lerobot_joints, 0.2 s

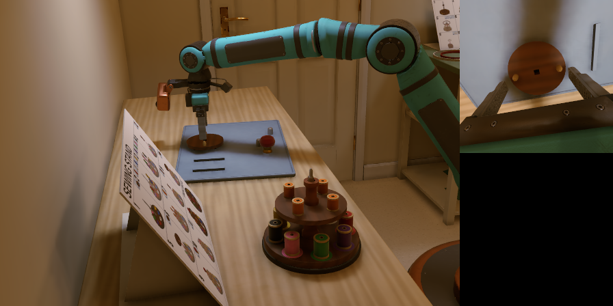R joints 53 30 69 0 81 -24, 596 -705 64, 0 0 -100, 48 88 0, 110. Camera 1229 634 601, -44 -81 -39, -87 50 -6
{"j1.pos": 52.8, "j2.pos": 29.6, "j3.pos": 69.4, "j4.pos": 0.1, "j5.pos": 80.9, "j6.pos": -24.2, "grip.pos": 100}

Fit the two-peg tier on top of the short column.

{"j1.pos": 52.8, "j2.pos": 29.6, "j3.pos": 71.2, "j4.pos": 0.1, "j5.pos": 79.1, "j6.pos": -24.1, "grip.pos": 100}
